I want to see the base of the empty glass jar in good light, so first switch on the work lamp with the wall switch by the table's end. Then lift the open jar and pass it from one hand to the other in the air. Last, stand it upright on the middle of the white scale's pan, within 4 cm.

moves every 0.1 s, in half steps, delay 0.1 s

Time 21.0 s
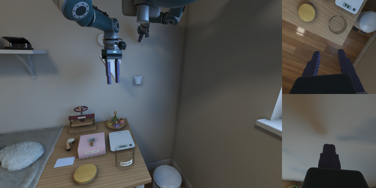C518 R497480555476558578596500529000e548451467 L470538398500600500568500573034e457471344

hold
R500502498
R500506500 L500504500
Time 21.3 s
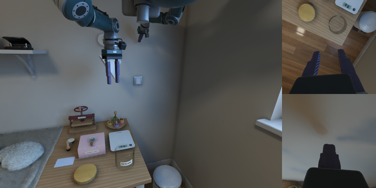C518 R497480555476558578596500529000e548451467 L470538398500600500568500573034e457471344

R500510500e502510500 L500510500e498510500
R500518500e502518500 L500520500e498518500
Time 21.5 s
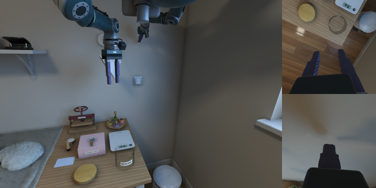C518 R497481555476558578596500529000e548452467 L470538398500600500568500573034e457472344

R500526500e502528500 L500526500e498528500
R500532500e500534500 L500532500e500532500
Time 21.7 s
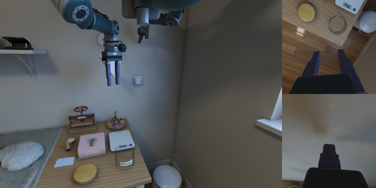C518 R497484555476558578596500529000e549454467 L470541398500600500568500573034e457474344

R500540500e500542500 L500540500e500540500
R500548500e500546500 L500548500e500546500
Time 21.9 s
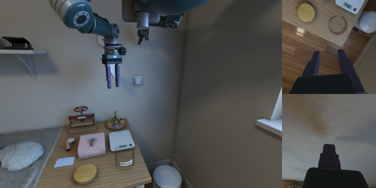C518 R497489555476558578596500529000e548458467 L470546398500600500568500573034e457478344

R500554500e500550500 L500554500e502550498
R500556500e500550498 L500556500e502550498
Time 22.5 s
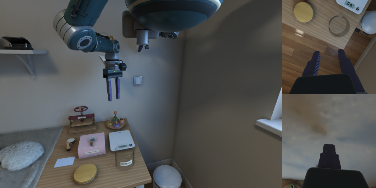C518 R497504555476558578596500529000e548472466 L469561398500600500568500573034e457492344

R500548500e502548500 L500548500e500550498
R500548500e502548500 L500548500e500548500
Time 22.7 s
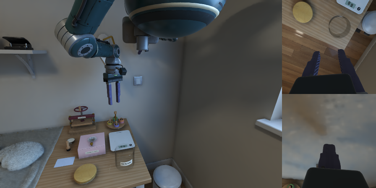C518 R497509555476558578596500529000e548477466 L470566398500600500568500573034e457497344

R500548500e500548500 L500550500e500548500
R500550500e500550500 L500550500e500548500
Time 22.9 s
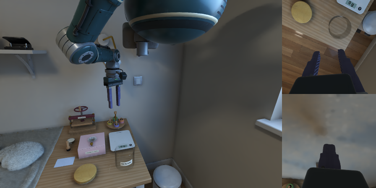C518 R497514555476558578596500529000e548482466 L470571398500600500568500573034e457502344

R500546500e500548500 L500546500e500548500
R500548500e500550500 L500548500e500548500
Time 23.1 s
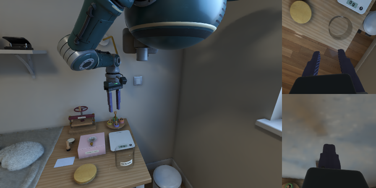C518 R497517555476558578596500529000e548486466 L470574398500600500568500573034e457506344

R500546500e500548500 L500548500e500548500
R500550500e500550500 L500550500e500548500
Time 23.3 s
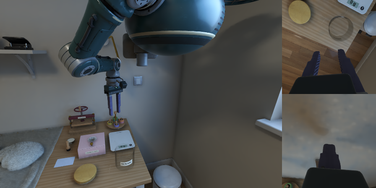C518 R497522555476558578596500529000e548491466 L470579398500600500568500573034e457511344

R500548500e500548500 L500548500e500548500
R500546500e502546500 L500546500e500548500
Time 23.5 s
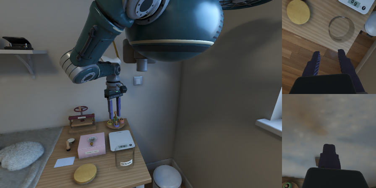C518 R497526555476558578596500529000e548496466 L470584398500600500568500573034e457516344

R500548500e502548500 L500548500e500548500
R500550500e500550500 L500550500e500548500
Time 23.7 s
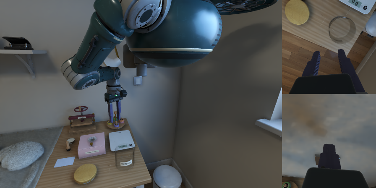C518 R497532555476558578596500529000e549500466 L470589398500600500568500573034e457520344

R500550500e500550500 L500548500e500548500
R500548500e500548500 L500548500e500548500
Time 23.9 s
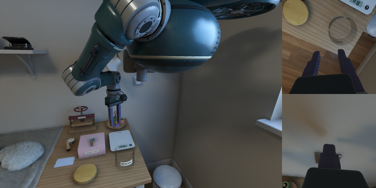C518 R497536555476558578596500529000e548505466 L470593398500600500568500573034e457525344

R500546500e500548500 L500546500e500548500
R500546500e500548500 L500548500e500548500
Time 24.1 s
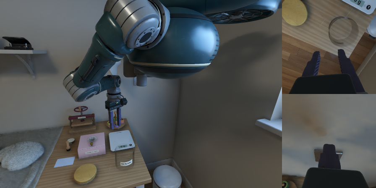C518 R497540555476558578596500529000e548510466 L470598398500600500568500573034e457530344

R500548500e500548500 L500548500e500548500
R500548500e500548500 L500548500e500548500
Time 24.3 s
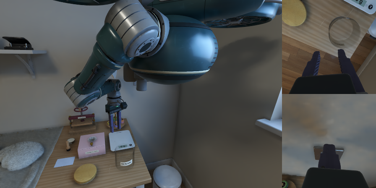C518 R497546555476558578596500529000e548515466 L470603398500600500568500573034e457534344

R500548500e500548500 L500548500e500548500
R500546500e502548500 L500546500e500548500
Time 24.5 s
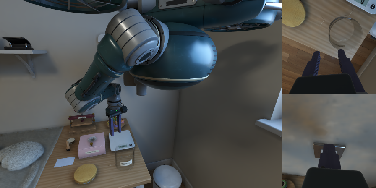C518 R497551555476558578596500529000e548519466 L470608398500600500568500573034e457539344

R500548500e502548500 L500546500e500548500
R500548500e500548500 L500548500e500548500
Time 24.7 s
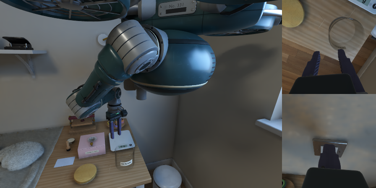C518 R497554555476558578596500529000e548524466 L470611398500600500568500573034e457544344

R500548500e500548500 L500548500e500548500
R500548500e500548500 L500548500e500548500
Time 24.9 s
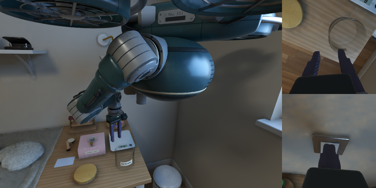C518 R497559555476558578596500529000e548528466 L470616398500600500568500573034e457548344

R500550500e500550500 L500548500e500548500
R500548500e500548500 L500548500e500548500
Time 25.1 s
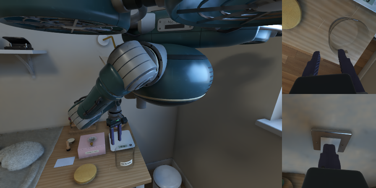C518 R497564555476558578596500529000e548533466 L470621398500600500568500573034e457553344

R500546500e500548500 L500546500e500548500
R500542500e502546500 L500542500e498546500
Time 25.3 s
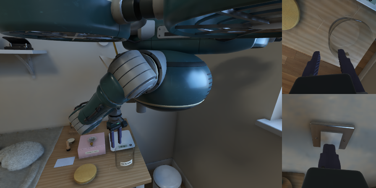C518 R497569555476558578596500529000e548538466 L470626398500600500568500573034e457558344

R500534500e502542502 L500534500e496544499
R500526500e502532500 L498526500e496532499
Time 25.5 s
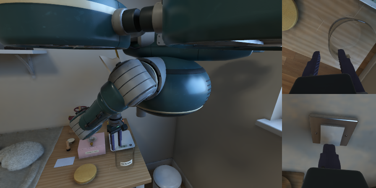C518 R497572555476558578596500529000e549542467 L470629398500600500568500573034e457562344

R500518500e500522500 L500518500e500522500
R500512500 L500512500
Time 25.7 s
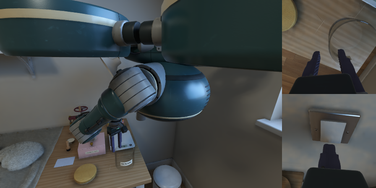C518 R497574555476558578596500529000e549544467 L469631398500600500568500573034e456564344

hold
R500502500
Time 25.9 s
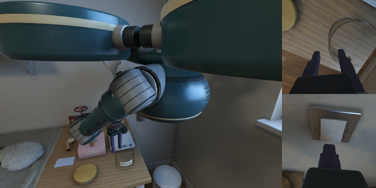C518 R497574554476558578596500529000e549545467 L469631398500600500568500573034e457565344

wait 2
R500502502
R499502506
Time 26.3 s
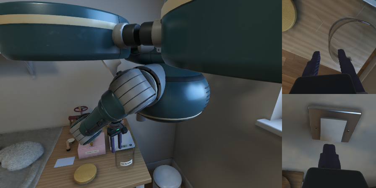C518 R497574555476558578596500529000e548545467 L470631398500600500568500573034e457565344

R497502510502502502500
R496502512
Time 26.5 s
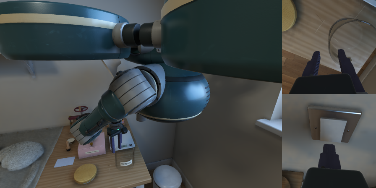C518 R497574555476558578596500529000e547545467 L470631398500600500568500573034e457565344

R498504512
R498502512
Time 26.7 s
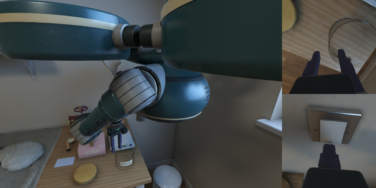C518 R497575556476557579596500528000e546545467 L470631398500600500568500573034e457565344

R499502510
R499502510
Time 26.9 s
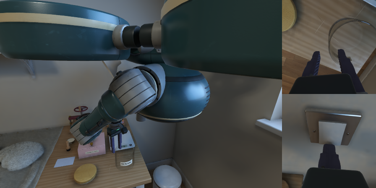C518 R497575557476557579596500528000e545545467 L470631398500600500568500573034e457565344

R499502508
R497500506
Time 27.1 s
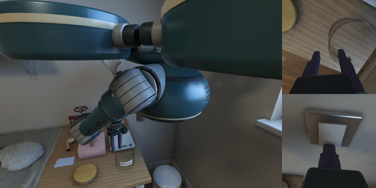C518 R497575558476557579596500528000e544545467 L470631398500600500568500573034e457565344

R497500506
R497500508
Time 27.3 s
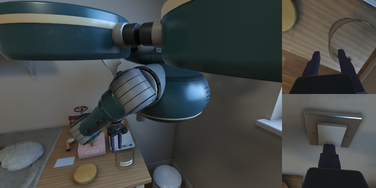C518 R496575559476557579596501528000e543545467 L470631398500600500568500573034e457565344

R499500508
R500500500
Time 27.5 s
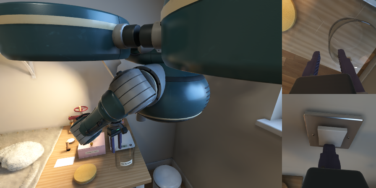C518 R496575559476557579596501528000e542545467 L470632397500600500568500573034e457565344

hold
hold
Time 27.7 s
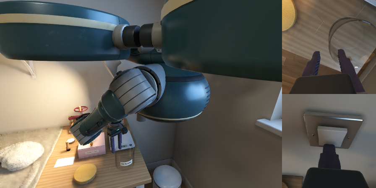C518 R496575559476557579596500528000e543545467 L470632398500600500568500573034e457565344

hold
hold
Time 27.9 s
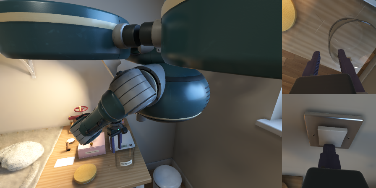C518 R496575559476557579596501528000e543545467 L470631398500600500568500573034e457565344

hold
R505502491
R509502475498498498510
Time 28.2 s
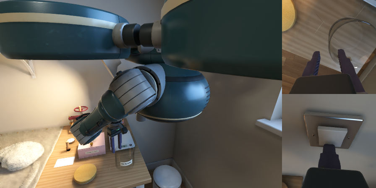C518 R497575558476557579596500528000e543545467 L469631398500600500568500573034e457565344

R513504449491494495509
R514508425481490489518
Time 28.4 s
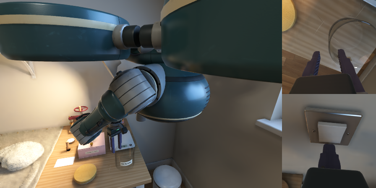C518 R498575553476560576595499530006e548545467 L470631398500600500568500573034e457565344

R509516404474484484500
R502524395470482482516
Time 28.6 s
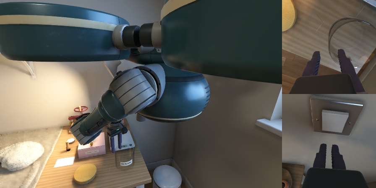C518 R499576546476565572594498534010e555543466 L470631398500600500568500573034e457565344

R497526405470482482500
R494524423474486484500
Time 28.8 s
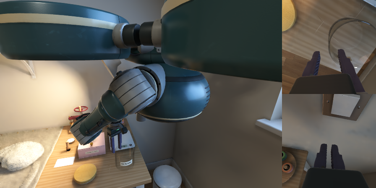C518 R498579536476573564592496540017e558540466 L470632398500600500568500573034e457565344

R494516453481490489500
R497508479
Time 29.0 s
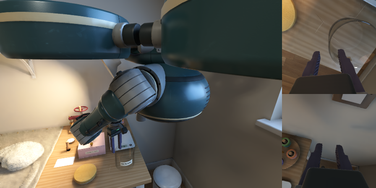C518 R498581531477578558590495543026e558540466 L470632398500600500568500573034e457565344

hold
hold
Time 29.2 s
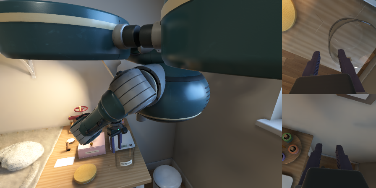C518 R498581530477579557590495544026e558540466 L470632398500600500568500573034e457565344

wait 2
L500506500
L500516500
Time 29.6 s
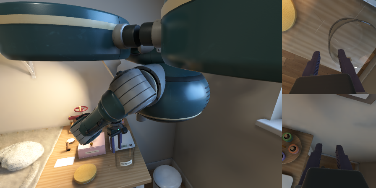C518 R498581530477579556590495544026e558540466 L469632398500600500568500573034e457565344

L502530500
L502540498
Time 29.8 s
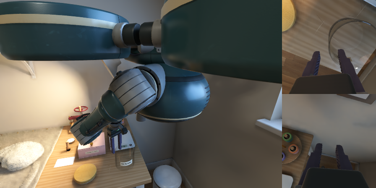C518 R498581530477579556590495544026e558540466 L469633398500600500568500573034e458566344

L502550498
L500554498
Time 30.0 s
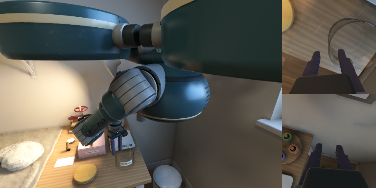C518 R498581530477579556590495544026e558540466 L470639398500600500568500573034e459567345

L500550500
L500542502502500500466
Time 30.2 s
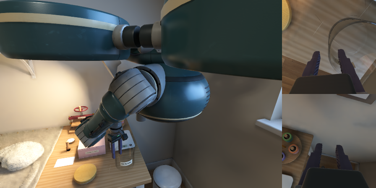C518 R498581530477579556590495544026e558540466 L470643398500600499568500573034e461568345

L500532500
L500522500
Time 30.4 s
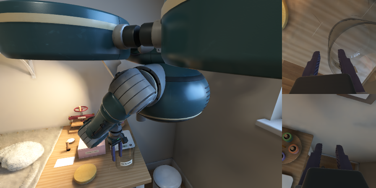C518 R498581530477579557590495544026e558540466 L470647398500600500568500573034e463569346

hold
hold
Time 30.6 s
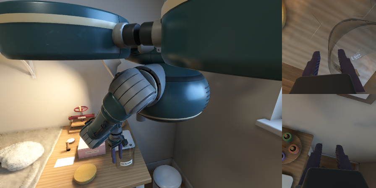C518 R498581530477579556590495544026e558540466 L470649398500600500568500573029e463570346

hold
hold
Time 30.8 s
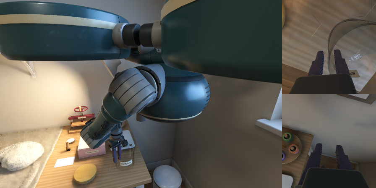C518 R498581530477579556590495544026e558540466 L470649398500600500568500573006e463570346

hold
hold
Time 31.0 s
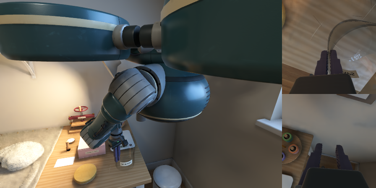C518 R498581530477579556590495544026e558540466 L470649398500600500568500573004e463570346

hold
R500504486498498498500 L500492500
R498512469496498497500 L500482500
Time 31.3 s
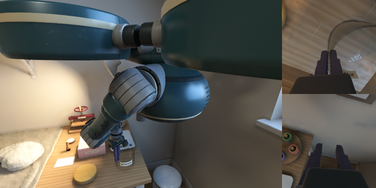C518 R498581530477579556589495544026e558540466 L470649397500600500568500573004e463570346

R495524445491494495500 L499466504
R494532427487492492500 L499454510
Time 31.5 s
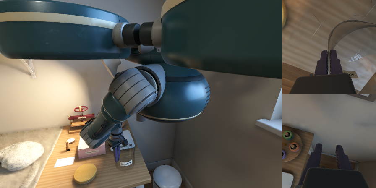C518 R497583525477581554589494546026e560539466 L470646397499600500568501573004e462569345

R492540408483490490500 L495440522
R492546396482490487500 L491436535
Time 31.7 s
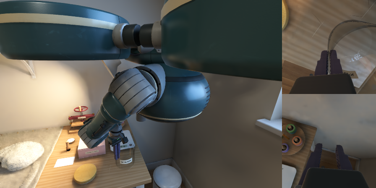C518 R497586519478583551587494548026e561539466 L470642398500600500568501573004e461568346

R491548388480490487500 L487442553
R491548386480488487500 L485454565500502498500
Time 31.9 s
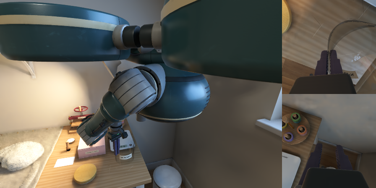C518 R496590509480587545586493551026e561540465 L469636402500600500568501573004e460565350

R491548386477488489500 L485468565
R491548386478488487500 L487478555
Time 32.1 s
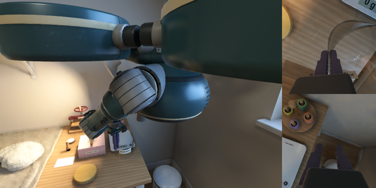C518 R495596495483591537583493556026e561542465 L467632410500600498569501573004e462562356

R489550384478488487500 L489488537504500501500
R489548386480488487500 L493494521
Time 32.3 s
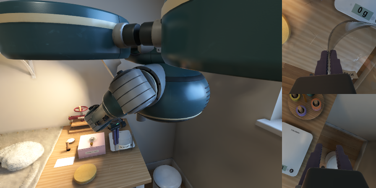C518 R494600484485594529580494559026e558546464 L466631414500600499569501573004e464560360

R491546388479488489500 L497496510
R491546390479488489500
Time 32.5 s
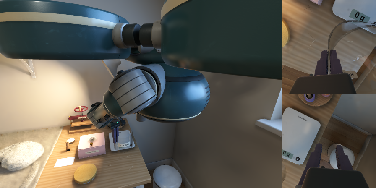C518 R493605473488597523578495563026e556551463 L465631415500600499569501573004e465559361

R486544391479488489500
R482540393482490487500 L500498502502500498500
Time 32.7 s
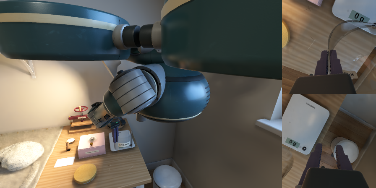C518 R493608465490598518576496565026e552556461 L465631415500600500569501573004e465559361

R477534398483490490500
R473530403483490490500
